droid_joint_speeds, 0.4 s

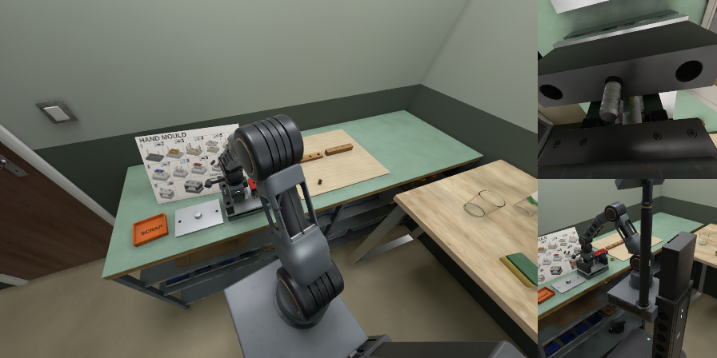R joints -4 27 112 1 41 -78, 481 29 76, -1 1 -100, 99 -16 -1, 34. Torso joints 529. Base. Head -28 48. Camera 10 129 695, 59 -31 -74, -47 -88 0

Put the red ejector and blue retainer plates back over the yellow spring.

[0.00, -0.24, -0.06, 0.00, 0.30, 0.00, 0.64, 0.000, 0.000, 0.000, 0.000, 0.00, 0.00]
